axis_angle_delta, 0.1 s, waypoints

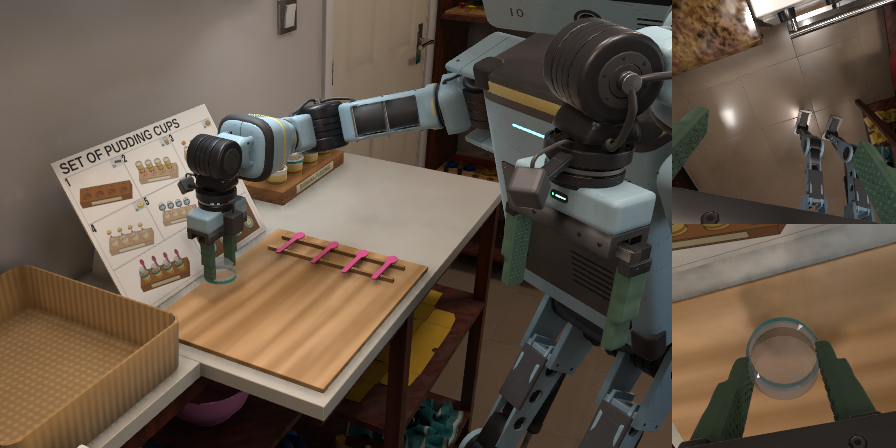R 557 -348 929, 0 -1 -100, -86 -51 1, 47. L 507 363 1224, 0 0 -100, 0 -100 0, 110. Base. Camera 970 736 1560, -47 -77 -43, -86 51 2

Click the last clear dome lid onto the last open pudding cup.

right position: -4.5 -2.9 1.6; rotation: 0.27 0.76 0.59 1.0; gripper: 4.6
left position: 0.0 -0.1 0.0; rotation: -0.58 -0.81 -0.04 0.2
base: 0.0 0.0 0.0
